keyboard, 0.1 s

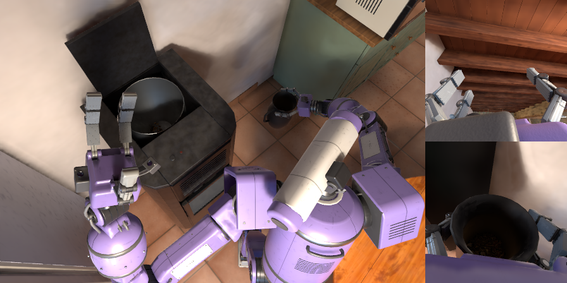R 318 1345 822, -88 35 32, 34 0 94, 120. L -140 378 191, 36 -90 24, 34 -11 -93, 128. Camera 2143, -2 91 41, 100 2 0

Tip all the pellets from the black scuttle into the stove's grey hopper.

R> a15 r14 w6 x21
